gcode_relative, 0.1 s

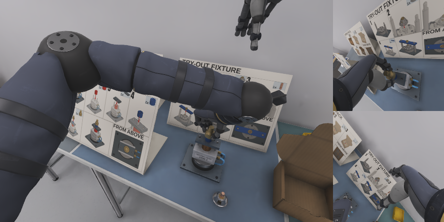R 585 -172 412, 0 0 -100, 100 0 0, 96, tips 15 -12 123, 21 106 124, 4 106 125, -13 107 122, -28 104 102. L 486 -109 161, 1 -1 -100, -93 -36 0, 23, tips 15 -27 124, 24 -64 125, 6 -64 125, -10 -43 56, -22 -42 51. Base. Camera 134 5 532, 77 5 -64, 6 -100 0

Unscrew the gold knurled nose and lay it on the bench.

T2 G91 G1 X0.0 Y0.4 Z0.1 A0.0 B0.2 C11.5 S7.8
